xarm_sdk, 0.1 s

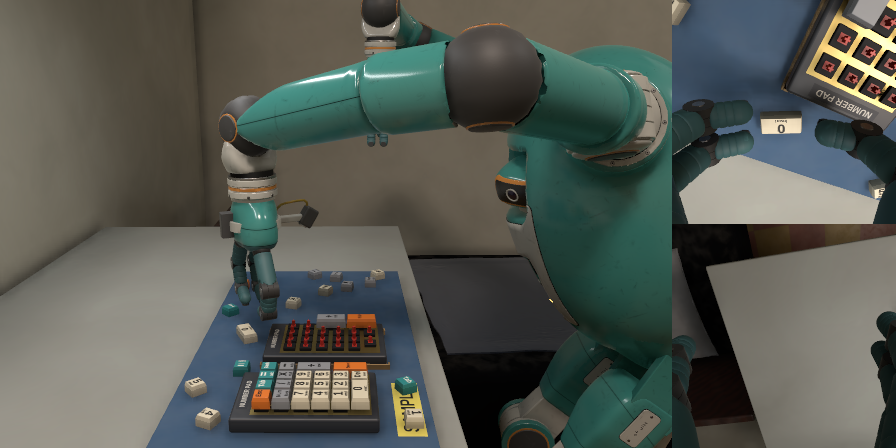R 392 -133 221, 0 0 -100, 0 100 0, 126, tips 0 -75 146, 12 74 147, -12 74 147. L 521 357 47, -1 1 -100, -46 89 2, 40, tips 0 29 130, 12 -28 131, -12 -28 131. Camera 337 1071 349, 11 -96 -25, -99 -12 -1
right.set_servo_cartesian([392.0, -133.0, 220.9, 180.0, 0.0, 179.9])
right.set_gripper_position(850)
right.move_thumb(0.0, -74.9, 145.6)
right.move_index(11.5, 73.6, 146.7)
right.move_middle(-11.5, 73.6, 146.7)
left.set_servo_cartesian([521.4, 357.4, 47.5, 179.1, -0.4, -152.7])
left.set_gripper_position(267)
left.move_thumb(0.0, 29.0, 129.5)
left.move_index(11.5, -27.7, 130.9)
left.move_middle(-11.5, -27.8, 130.8)

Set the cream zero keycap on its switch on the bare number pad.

right.set_servo_cartesian([391.8, -133.2, 220.5, 180.0, 0.0, 179.9])
left.set_servo_cartesian([536.9, 363.3, 36.5, 179.3, 0.1, -149.7])
left.move_thumb(0.0, 28.7, 129.3)
left.move_index(11.5, -28.3, 130.8)
left.move_middle(-11.5, -27.6, 130.7)
